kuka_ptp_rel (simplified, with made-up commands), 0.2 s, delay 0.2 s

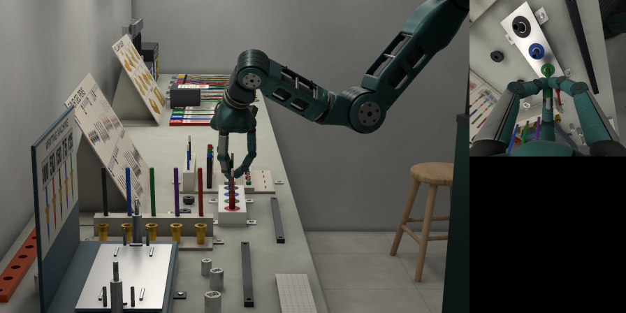R joints -79 34 85 -38 -102 -119, 233 467 102, -2 2 -100, -100 -8 1, 1, tips 0 -8 152, 8 4 152, -9 5 152. Torso joints 667. Base. Camera -1227 1226 564, 86 -45 -25, -46 -89 1

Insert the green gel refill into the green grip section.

PTP_REL {A1 0.00, A2 -0.41, A3 -0.95, A4 0.16, A5 1.07, A6 0.85}
GRIP(0.0)
SET_middle({middle_x 0.0, middle_y 1.0, middle_z -0.1})
